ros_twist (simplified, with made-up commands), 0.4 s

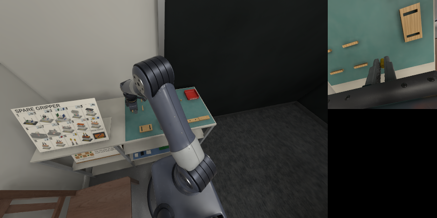R 517 233 109, 1 0 -100, -100 0 -1, 11. Base. Head -13 52. Camera 15 152 732, 60 -15 -79, -23 -97 1

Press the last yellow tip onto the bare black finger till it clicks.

twist: {linear: {x: -0.068, y: -0.205, z: 0.149}, angular: {x: 0.01, y: -0.01, z: 0.00}}
gripper: {position: 0.008}
cmd_vel: {linear: {x: 0.000, y: 0.000}, angular: {z: 0.000}}
head: {pan: 0.00, tilt: 0.00}
